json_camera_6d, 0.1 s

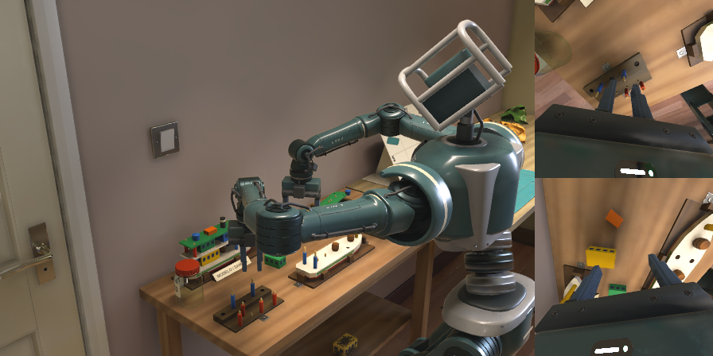R 104 116 1682, 3 93 36, 97 7 -24, 82. L -39 223 1397, 2 93 36, 100 -3 3, 26. Base. Camera 817, -2 -93 -36
{"right": {"position": [0.104, 0.116, 1.682], "rotation": [0.251, -0.359, 0.899, 0.968, 0.068, -0.243], "gripper": 0.082}, "left": {"position": [-0.039, 0.223, 1.397], "rotation": [-0.038, -0.359, 0.933, 0.999, -0.032, 0.029], "gripper": 0.026}, "base": [0.000, 0.000, 0.000]}

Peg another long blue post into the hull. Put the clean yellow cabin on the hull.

{"right": {"position": [0.081, 0.126, 1.690], "rotation": [0.392, -0.346, 0.853, 0.920, 0.128, -0.371], "gripper": 0.082}, "left": {"position": [-0.039, 0.223, 1.397], "rotation": [-0.038, -0.359, 0.933, 0.999, -0.033, 0.028], "gripper": 0.026}, "base": [0.000, 0.000, 0.000]}
